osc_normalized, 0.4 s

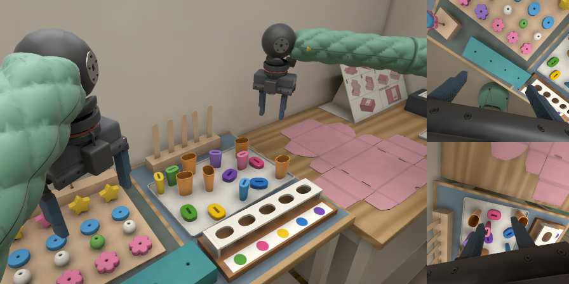R 819 -468 175, 0 0 -100, -100 -10 0, 48. L 859 123 273, 0 0 -100, 0 -100 0, 110. Camera 519 324 601, 45 -71 -54, -85 -53 -1

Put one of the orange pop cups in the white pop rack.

[0.214, 0.081, -0.154, -0.008, -0.001, -0.463, 0.12, 0.000, -0.001, 0.000, 0.000, 0.000, 0.000, -1.00]
